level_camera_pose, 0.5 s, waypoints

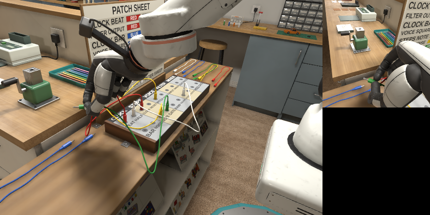R -164 282 452, -46 88 -10, -33 -6 94, 0, tips 24 53 155, 26 77 157, 9 64 89, -14 61 80, -31 59 73. Base. Camera 421, 3 51 86, 100 -6 0
R459570363454588490467494594000t500500500i500500500m500500500r500500500l500500500 B500500500

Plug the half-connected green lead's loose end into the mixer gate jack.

R472562374461591487436484575000t501510495i502491495l501499501
